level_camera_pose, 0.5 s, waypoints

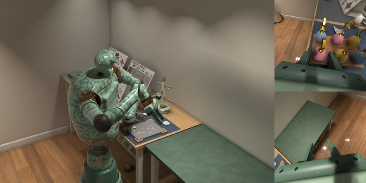R 137 900 1516, 59 80 -14, -24 1 -97, 46. L -136 1331 2206, -37 63 68, 89 4 45, 55. Base. Camera 1368, 0 43 90, 100 0 0
R534725629559580486476501403046 L466833801463563568589504545055 B500500500

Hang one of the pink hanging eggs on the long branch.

L466833801463563568589503545047
